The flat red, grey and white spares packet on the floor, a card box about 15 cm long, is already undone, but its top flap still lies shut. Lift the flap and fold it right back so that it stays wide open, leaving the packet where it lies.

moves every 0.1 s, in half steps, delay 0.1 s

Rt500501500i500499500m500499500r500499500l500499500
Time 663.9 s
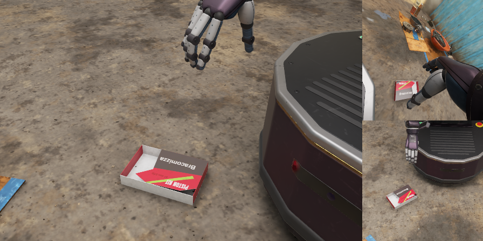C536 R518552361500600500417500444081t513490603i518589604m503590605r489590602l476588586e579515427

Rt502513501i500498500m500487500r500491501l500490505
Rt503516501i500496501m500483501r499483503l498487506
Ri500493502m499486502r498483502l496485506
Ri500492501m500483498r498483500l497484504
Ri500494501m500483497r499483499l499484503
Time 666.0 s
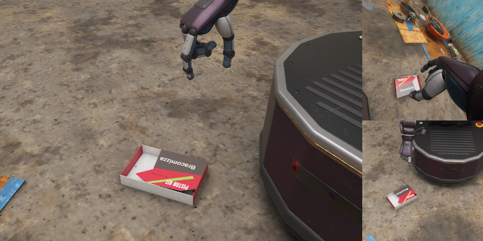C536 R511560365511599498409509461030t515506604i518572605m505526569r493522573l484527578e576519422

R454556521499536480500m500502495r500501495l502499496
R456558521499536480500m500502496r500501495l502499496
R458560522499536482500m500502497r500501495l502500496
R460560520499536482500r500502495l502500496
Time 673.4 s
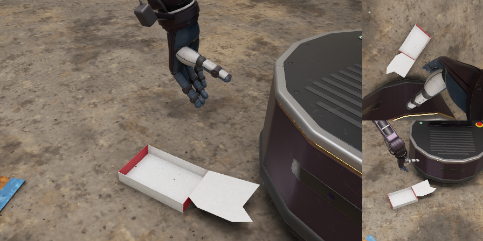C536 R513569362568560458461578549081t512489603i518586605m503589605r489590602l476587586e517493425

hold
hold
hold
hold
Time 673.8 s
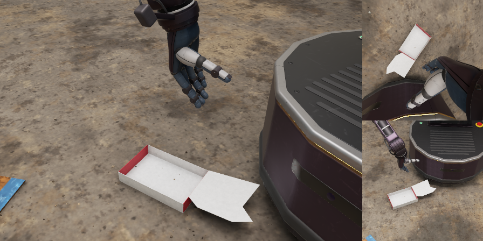C536 R513569362568560458461578549081t512489603i518586605m503589605r489590602l476587586e517493425

hold
hold
hold
hold
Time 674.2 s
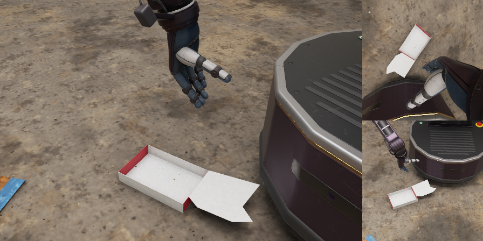C536 R513569362568560458461578549081t512489603i518586605m503589605r489590602l476587586e517493425

done
